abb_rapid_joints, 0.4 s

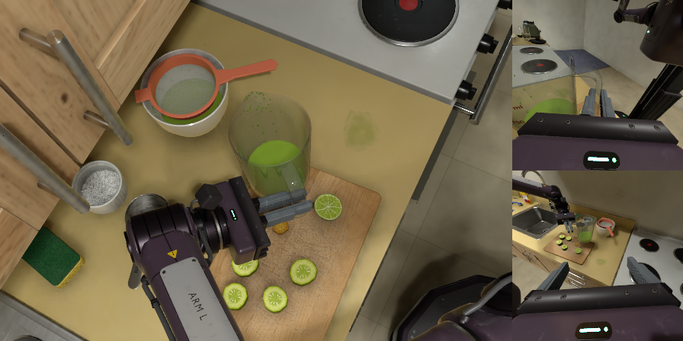R joints 81 52 -39 139 -66 9 -71, 367 10 366, 31 81 -50, 95 -29 11, 110. L joints 30 105 -55 95 -53 86 -163, 337 393 179, 7 -96 -26, -99 -9 7, 9. Torso joints 769. Camera 71 465 1011, 37 -3 -93, -29 -95 -9
T_ROB_R: MoveAbsJ [80.9,52.4,-38.6,138.8,-65.8,8.9,-71.3], vmax, fine, tool0;
T_ROB_R: g_MoveTo 110.0;
T_ROB_L: MoveAbsJ [30.3,105.3,-54.8,94.7,-53.3,86.0,-163.5], vmax, fine, tool0;
T_ROB_L: g_MoveTo 9.2;
Set_torso [768.9];

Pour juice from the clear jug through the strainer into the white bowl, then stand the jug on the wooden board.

T_ROB_L: MoveAbsJ [8.0,105.0,-47.4,92.4,-30.0,87.8,-162.2], vmax, fine, tool0;
T_ROB_L: g_MoveTo 0.0;
